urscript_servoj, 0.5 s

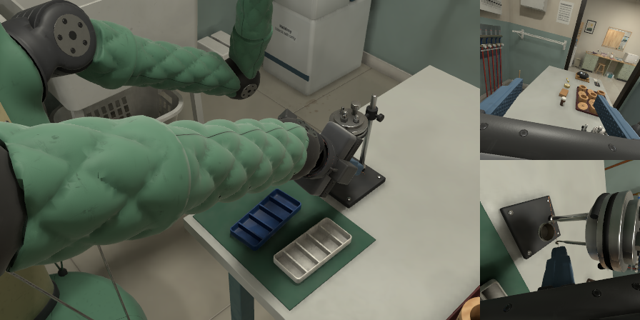R joints 122 5 -122 110 -130 18 -11, 664 314 83, 31 70 -64, 27 58 77, 0. L joints 24 50 43 133 -109 83 9, 539 570 392, 98 -20 -7, -20 -98 0, 110. Torso joints 489. Camera 805 -329 698, -36 63 -68, 88 48 -2
servoj([2.1313, 0.0879, -2.1220, 1.9121, -2.2659, 0.3093, -0.1955]) # right
rq_move(255) # right
servoj([0.4222, 0.8684, 0.7480, 2.3164, -1.8939, 1.4425, 0.1517]) # left
rq_move(0) # left
set_torso([0.489])

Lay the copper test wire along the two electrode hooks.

servoj([2.1333, 0.0846, -2.1123, 1.9231, -2.3005, 0.3609, -0.2025]) # right
rq_move(254) # right
